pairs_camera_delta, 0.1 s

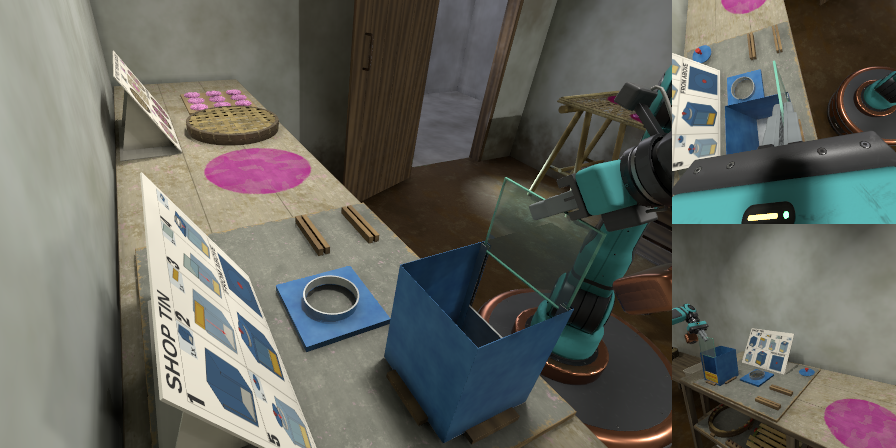R 268 -19 507, -33 23 92, 91 -20 37, 3. Camera 565, 5 -84 -55

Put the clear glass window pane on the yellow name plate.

position x=-2 y=+34 z=+22 grip=-3
